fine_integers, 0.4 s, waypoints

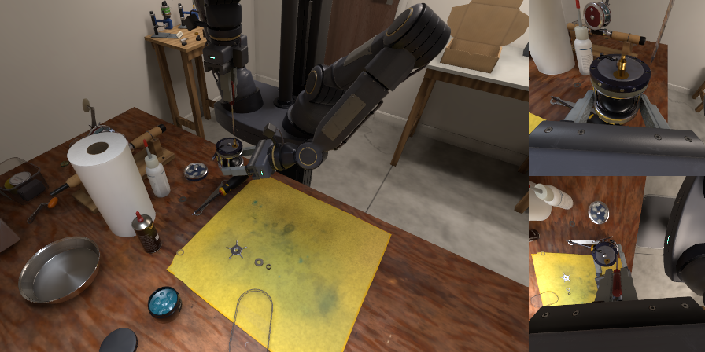R 384 88 259, 0 -1 -100, -99 -16 0, 11. L 413 99 73, 30 -89 -33, -95 -32 0, 69. Base. Camera 863 514 594, -60 -41 -69, -56 83 0
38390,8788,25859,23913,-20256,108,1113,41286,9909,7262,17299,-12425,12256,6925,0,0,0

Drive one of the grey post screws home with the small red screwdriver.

38363,8822,25645,22808,-21468,101,0,41259,9917,7325,17281,-12416,12273,5936,-17,-48,-2
